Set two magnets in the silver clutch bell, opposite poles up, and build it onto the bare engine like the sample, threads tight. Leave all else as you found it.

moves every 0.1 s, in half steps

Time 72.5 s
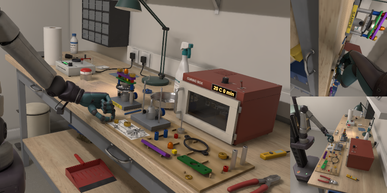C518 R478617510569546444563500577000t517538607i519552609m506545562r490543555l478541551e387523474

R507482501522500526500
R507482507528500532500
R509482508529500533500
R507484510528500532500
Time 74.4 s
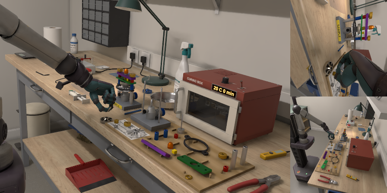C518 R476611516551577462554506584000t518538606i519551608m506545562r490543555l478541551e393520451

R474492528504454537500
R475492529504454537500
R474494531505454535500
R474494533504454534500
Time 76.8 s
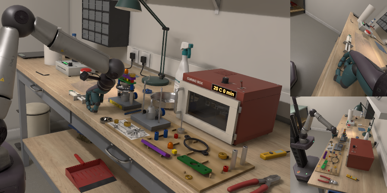C518 R454623542490599493447500585006t518532606i518560607m506545563r490543557l478541552e405533495

Rt499489502i498512500m500499506r500499505l501498505
Rt499493500i499507500m500500506r500499503
Rt499500500i500499500m500500508r500499507l500500505
Rt500505499i501494499m500500504r500499504l500500503
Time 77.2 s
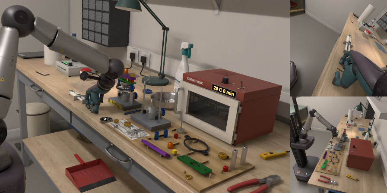C518 R454623542490599493447501585014t517526606i517567607m506543572r490540564l478539558e405533495

Rt500507499i501492499m500500497r499501499l501501499
Rm500500497r500500497
R498500496m500500497r500500497
Rt500502500m500500497r500500497l500500498
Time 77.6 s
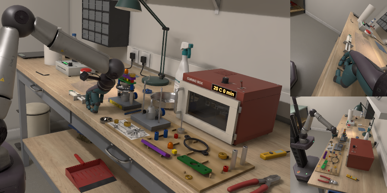C518 R454623542490599493447501585005t517532605i518560606m506543569r490540561l479540556e405533495

Rt500499500i499503501m500500502r500500502l500500502
R500492497t500497502
R501478499500502500500i499503502l500500502
R503472497501518499500t500499501m500500502r500500502l500500502
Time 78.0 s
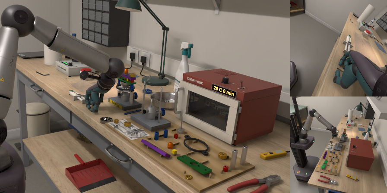C518 R454622541490599493447501585008t517530606i518563607m506543571r490540563l479540557e404532494

R503474497501542496500m500500502r500500502
R503480497500570494500m500500502r500500502e449468446
R504484496498596493500m500500502l500499501e433462426
R504484496498612490500e424460409
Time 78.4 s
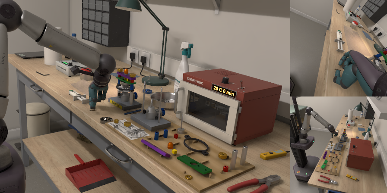C518 R455618542491600496484503599008t517530606i518564608m506543573r490540566l478539559e398528486

R505484494498618490500e426464400
R505486494498614490500e432474412
R506490497500606492500e432488441
R506492500501598490500e413506487
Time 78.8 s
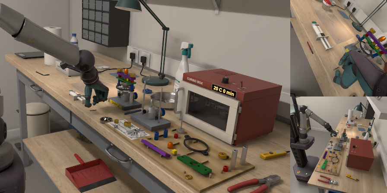C518 R456617541494600498544504590008t517530606i518564608m506543574r490540566l478539560e386523473

R504490501501594490500e384530539
R501490501504594490500e350564584
R501486501507600490500e325604619
R500488500515608490500
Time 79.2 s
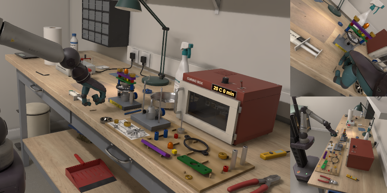C518 R457616541498600502583500555008t517530606i518564608m506543574r490540566l478539560e366531483

R497490500525616491500
R494494500534622490500
R493498502536626490500
R493500502538628489500
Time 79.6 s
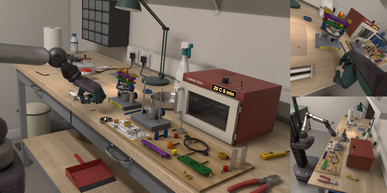C518 R456615542507599515600493500008t517530606i518564608m506543574r490540566l478539560e342559503

R492504503538628489500
R492506503536622490500e497670577
R492506503534612490500e519634564
R493506502528592493500
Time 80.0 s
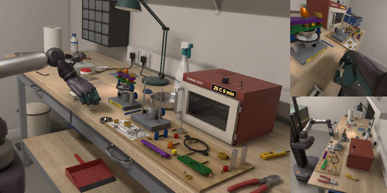C518 R455615544528593523573495431008t517530606i518564608m506543574r490540566l478539560e338588516

R496504499521570495500
R499502499514546497500
R499500499
hold
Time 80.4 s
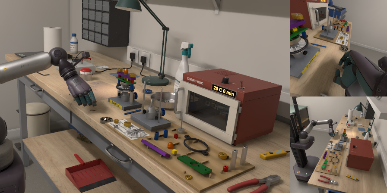C518 R455616544536591522553500415008t517530606i518564608m506543574r490540566l478539560e342595520

hold
hold
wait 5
R507510493500504500500t500502500i500498499
R511522488500506500500t501504499i501495498m500501498r500500498l501501498
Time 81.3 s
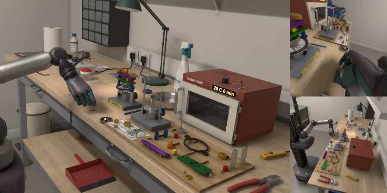C518 R455616544536591522552500415008t517531606i518564608m506543574r490540566l478539560e342595521

R515530487500508500500t500501499i500498499m500501500r499500500l501500500
R511530488t500503499i500497499m500500499r500500499l500500499
R508526491t500499501i500501501m500500502r500500501l500500501
R503522494500502500500r500500501
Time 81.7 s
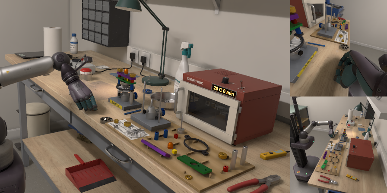C518 R457621542537591521549500413004t518533606i518560607m506543573r490540565l479539559e343598522

R501514496
R500508497
hold
Rt499505500i500495500
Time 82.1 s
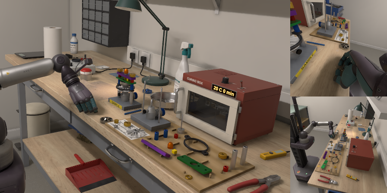C518 R457622542537590521549500413005t518532606i518561608m506544574r490540566l479539560e343598522

hold
Ri500495500
Rt500502500i501495500
Ri501495500
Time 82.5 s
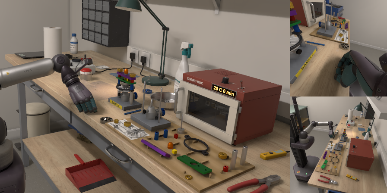C518 R457622542537591520549500413000t518537606i519555608m507544574r490540566l479539560e343598522

Rt500501500i501495500
Rt499502500i500497500
Rt499500500i499500500
Rt500501499i500498499m500500499
